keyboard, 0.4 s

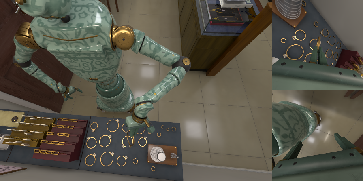R -633 1104 448, 24 97 8, -87 25 -43, 110. L -44 688 49, -28 80 -54, -86 -46 -24, 5. Base. Camera 1650, -3 92 40, 100 4 0

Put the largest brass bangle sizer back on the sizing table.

L> a2 f4 w20 k7 q8 j10 x3
